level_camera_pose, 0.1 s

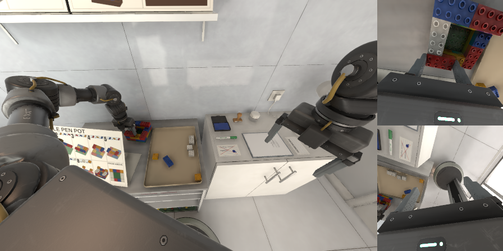R 263 282 167, 0 100 0, 60 0 -80, 110. L -378 618 517, 0 100 0, 99 0 -14, 62. Base. Camera 686, 0 73 68, 100 0 0
R566570292500600500560500420110 L406655379500600500599500486062 B500500500

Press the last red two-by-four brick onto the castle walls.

L405655379500600500599500486051
